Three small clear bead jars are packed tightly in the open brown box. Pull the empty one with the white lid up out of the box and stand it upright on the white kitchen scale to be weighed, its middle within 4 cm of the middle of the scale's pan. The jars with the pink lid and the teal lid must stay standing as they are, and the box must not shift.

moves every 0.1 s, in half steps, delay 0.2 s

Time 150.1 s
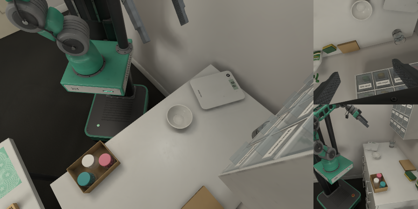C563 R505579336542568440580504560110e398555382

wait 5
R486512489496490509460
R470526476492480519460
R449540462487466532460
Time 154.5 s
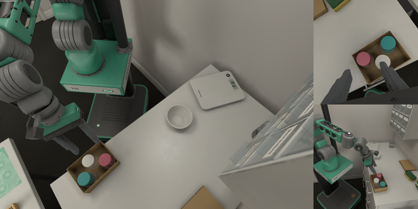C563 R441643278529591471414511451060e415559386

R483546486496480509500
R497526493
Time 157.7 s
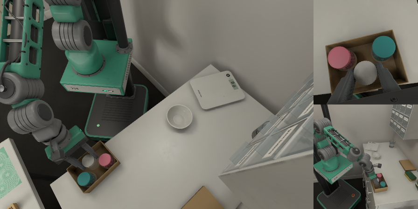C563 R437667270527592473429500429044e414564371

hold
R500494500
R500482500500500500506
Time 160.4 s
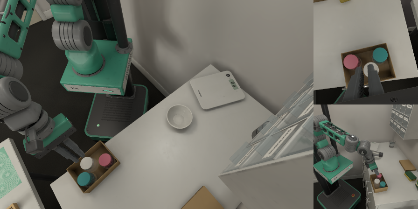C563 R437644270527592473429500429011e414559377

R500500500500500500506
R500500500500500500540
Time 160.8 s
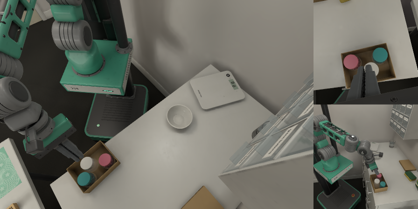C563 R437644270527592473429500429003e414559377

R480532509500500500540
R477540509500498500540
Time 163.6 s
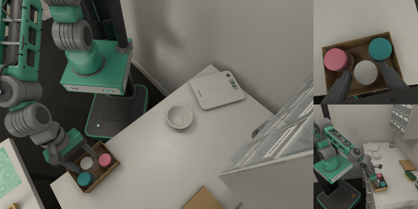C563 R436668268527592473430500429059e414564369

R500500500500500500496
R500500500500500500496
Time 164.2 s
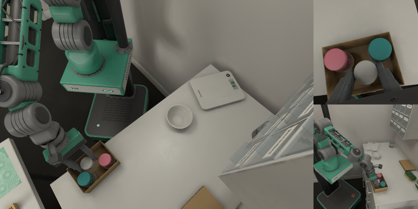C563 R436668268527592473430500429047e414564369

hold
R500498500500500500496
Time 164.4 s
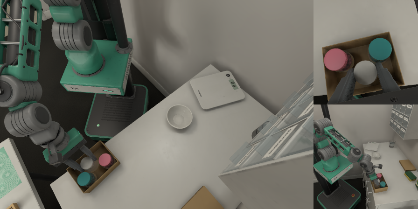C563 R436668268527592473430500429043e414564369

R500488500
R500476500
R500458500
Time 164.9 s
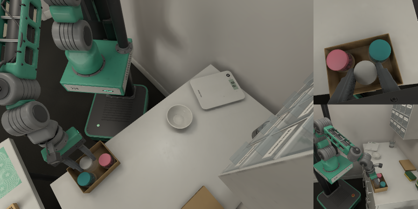C563 R436664268527592473430500429043e414563369

R500420500
R500426500
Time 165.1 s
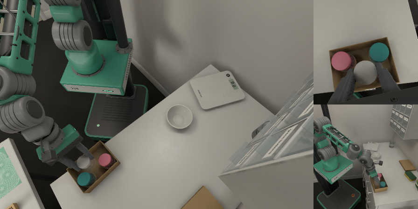C563 R436658268527592473430500429043e414562371

R500446500
R500468500
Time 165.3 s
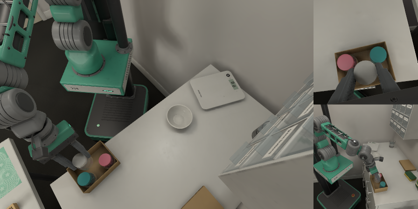C563 R436649268527592473430500429043e414560374

hold
hold
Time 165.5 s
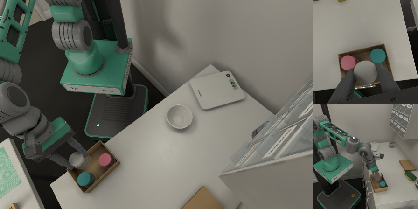C563 R436644268527592473430500429043e414559375

hold
hold
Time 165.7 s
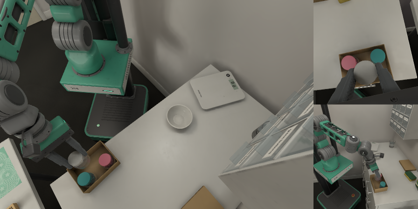C563 R436644268527592473430500429043e414559375

R518498512500498500500
R540498526500496500500
R567496544500492500500
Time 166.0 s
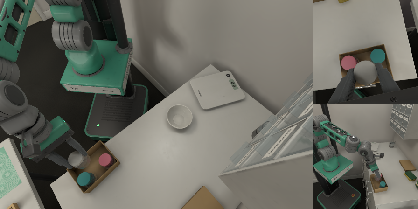C563 R436644268527592473430500429043e414559375

R584496554500490500500
R594494561500488500500
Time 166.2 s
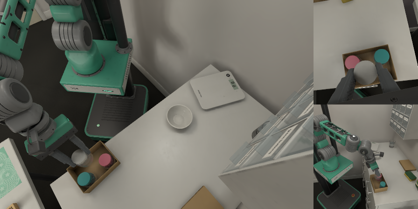C563 R440644271527592474431500428043e414559377

R597494563501486498500
R599496564501486498500
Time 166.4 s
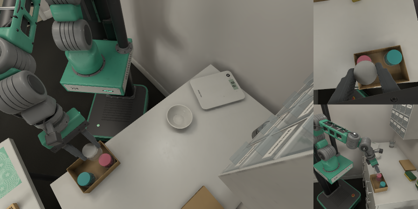C563 R448643276528593474433499426043e415558381

R598496566501486498500
R598496566501486498500
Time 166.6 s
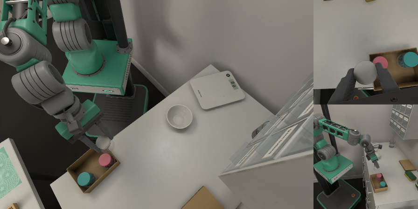C563 R458643282529593475437499423043e414558385

R598496566501484498500
R599498564501484498500
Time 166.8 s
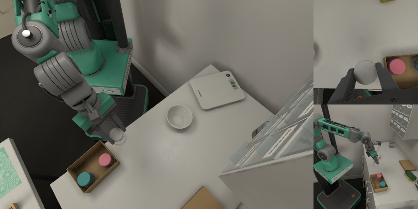C563 R468642289530593477440499420043e414558388

R599498564501484498500
R599498564501484498500
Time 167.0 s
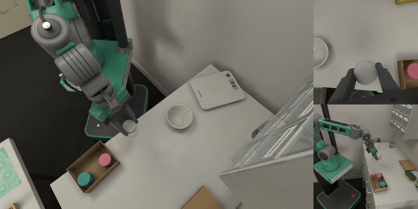C563 R479642296531593479445500417043e413558389

R599498564501484498500
R598498566501486498500
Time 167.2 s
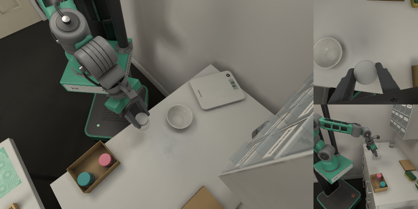C563 R489642303533593480449500414043e412558388

R596498565500486500500
R599498564500484500500
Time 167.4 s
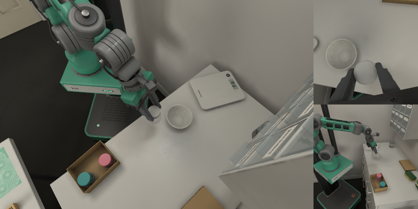C563 R499642309534593483454500411043e413558386

R599500564501484498500
R599502564501486498500
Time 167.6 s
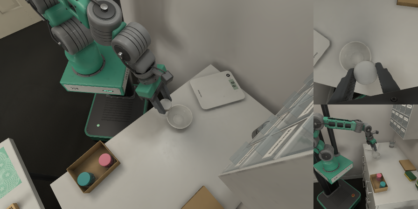C563 R509642316534593484458500409043e416558384

R597502563501486498500
R597504563501486498500
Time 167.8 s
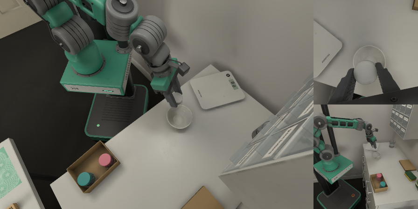C563 R519642323535593486464500407043e420558381

R597506563499486497500
R597508563499488497500
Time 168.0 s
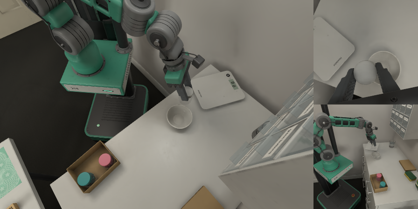C563 R529642330535593488468500405043e425558379

R596512562501488498500
R592518560501490498500
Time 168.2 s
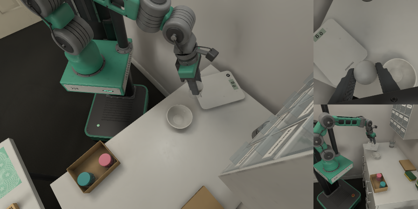C563 R540642336536593490473500404043e431559378

R585526553
R568538542499496497500
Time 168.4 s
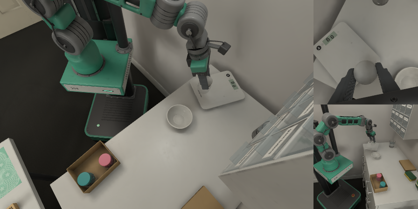C563 R549644343536593491477500403043e438561377

R553548532
R533556519
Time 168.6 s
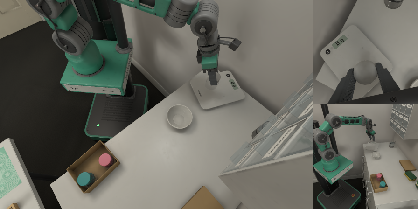C563 R558646349536593492479500402043e445563377

R516556508
R504550501
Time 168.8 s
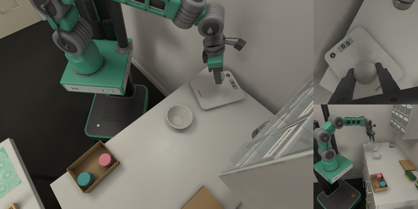C563 R564651353537593492480500402043e451566377

R501542498
R499532497
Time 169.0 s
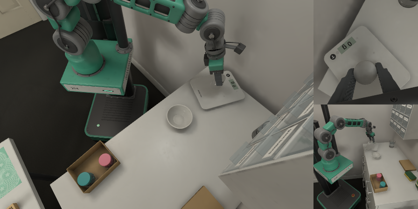C563 R566657354537593492480500402043e453568377

R498520499
R498508499
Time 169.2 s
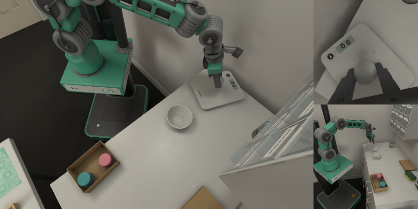C563 R566661354537592492480500402043e454569377

hold
R500502500
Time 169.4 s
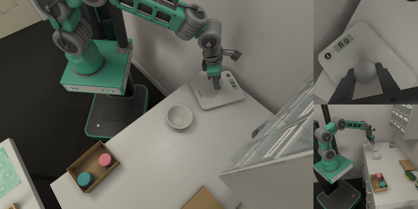C563 R566664354537592492480500402043e455570377

hold
hold
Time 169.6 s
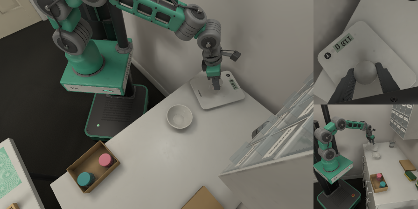C563 R566664354537592492480500402043e455570377

R500502500500500500540
R500502500500500500540
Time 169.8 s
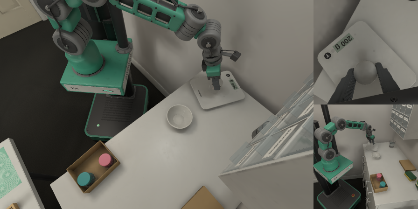C563 R566664354537592492480500402043e455570377

R500502500500500500540
R500502500500500500540
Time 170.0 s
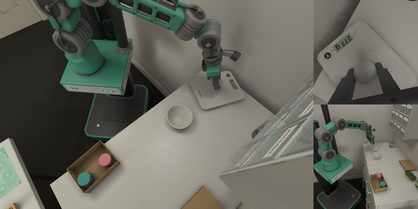C563 R566664354537592492480500402043e455570377

R500502500500500500540
hold
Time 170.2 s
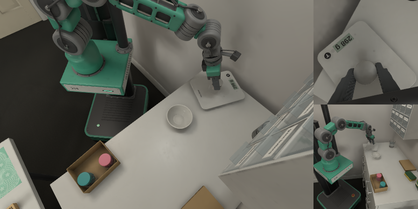C563 R566664354537592492480500402046e455570377

hold
hold
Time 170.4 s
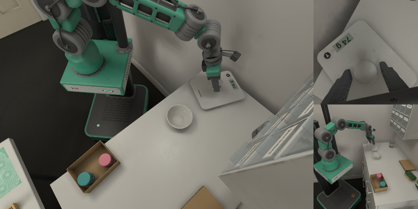C563 R566664354537592492480500402064e455570377

hold
hold
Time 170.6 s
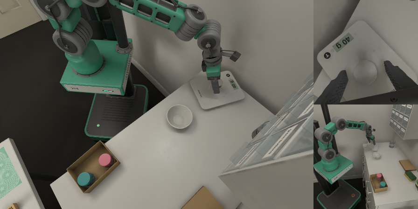C563 R566665354537592492480500402082e455570377

R498494499
R493484500
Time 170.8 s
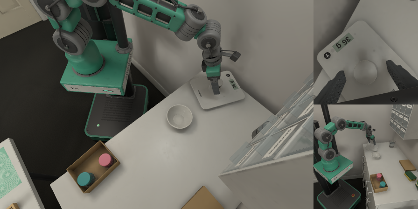C563 R566664354537592492480500402086e455570377

R489472502
R483460504
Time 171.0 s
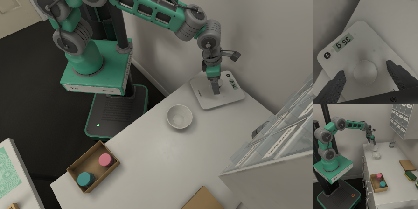C563 R566664354537592492480500402086e455570377

R478448505
R473432504
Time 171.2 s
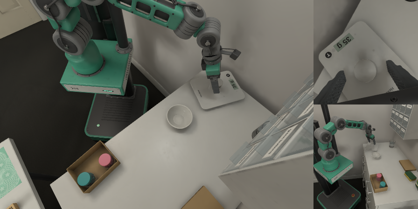C563 R565661354538592492480500402086e453569377

R470426506
R470422506
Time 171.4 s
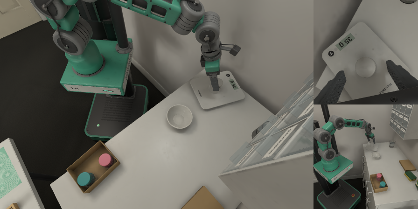C563 R563656354538592492480500402086e450566378

R471432508
R478444505
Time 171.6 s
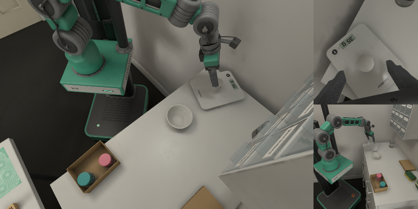C563 R560649355538592492480500402086e446563379

R484466502
hold
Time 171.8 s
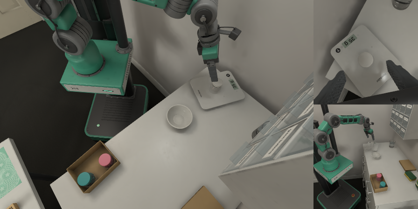C563 R557641356538592492480500402086e441561379

R497496501
Re501518498
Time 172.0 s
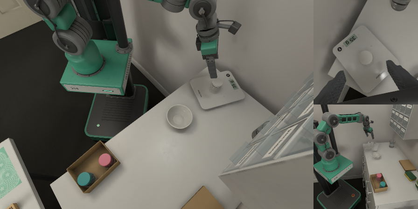C563 R555637356538592492480500402086e439560380

Re501518498
R500500500
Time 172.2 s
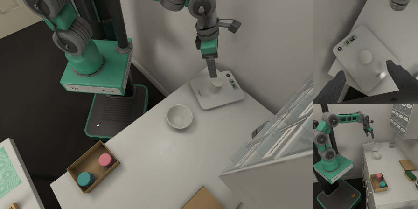C563 R555637356537592492480500402086e439560380

hold
hold
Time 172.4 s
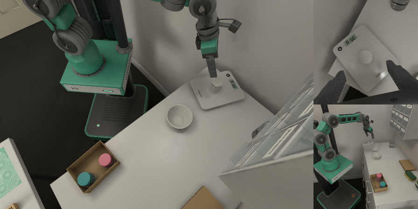C563 R555637356537592492480500402086e439561380

hold
hold
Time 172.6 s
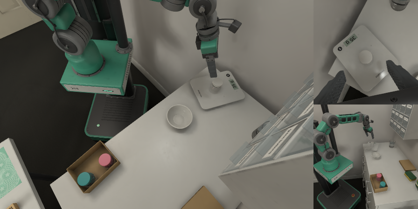C563 R555637356537592492480500402086e439561380

hold
hold
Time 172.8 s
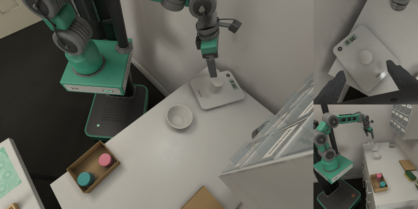C563 R555637356537592492480500402086e439561380

hold
hold
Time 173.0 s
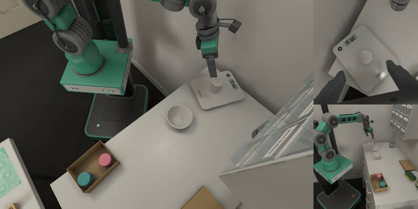C563 R555637356537592492480500402086e439561380

hold
hold
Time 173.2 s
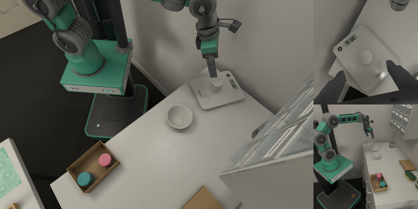C563 R555637356537592492480500402086e439561380

done
